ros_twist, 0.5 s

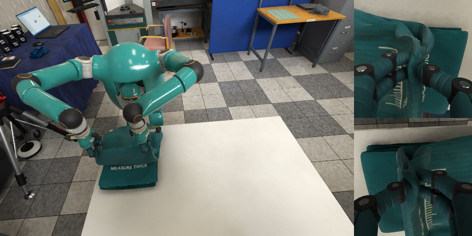R 519 -118 183, -10 0 -100, -100 0 10, 1, tips 0 -7 145, 12 12 146, -12 11 146. L 519 101 182, -10 1 -99, 99 -1 -10, 0, tips 0 8 144, 12 -9 146, -12 -10 146. Base. Camera 994 240 829, -70 2 -71, 8 100 -6

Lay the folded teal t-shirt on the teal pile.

right_twist: {linear: {x: 0.092, y: -0.001, z: -0.108}, angular: {x: 0.00, y: 0.10, z: 0.00}}
right_gripper: {position: 0.000}
right_thumb: {thumb_x: 0.000, thumb_y: 0.000, thumb_z: 0.000}
right_index: {index_x: 0.000, index_y: 0.000, index_z: 0.000}
right_middle: {middle_x: 0.000, middle_y: 0.000, middle_z: 0.000}
left_twist: {linear: {x: 0.092, y: 0.000, z: -0.108}, angular: {x: 0.00, y: 0.10, z: -0.01}}
left_gripper: {position: 0.000}
left_thumb: {thumb_x: 0.000, thumb_y: 0.000, thumb_z: 0.000}
left_index: {index_x: 0.000, index_y: 0.000, index_z: 0.000}
left_middle: {middle_x: 0.000, middle_y: 0.000, middle_z: 0.000}
cmd_vel: {linear: {x: 0.000, y: 0.000}, angular: {z: 0.000}}
